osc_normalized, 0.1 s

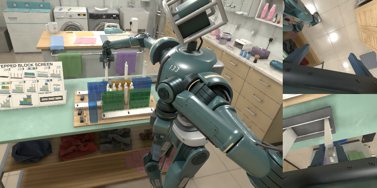R 318 -765 162, 1 -31 -95, 100 3 0, 29. L 238 302 373, 0 -1 -100, 57 82 -1, 110. Base. Camera 449 733 855, -24 -81 -53, -97 24 7

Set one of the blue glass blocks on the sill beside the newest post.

[0.001, 0.004, 0.072, 0.000, 0.000, 0.000, 0.47, 0.000, 0.000, 0.000, 0.000, 0.000, 0.000, -1.00, 0.000, 0.000, 0.000]
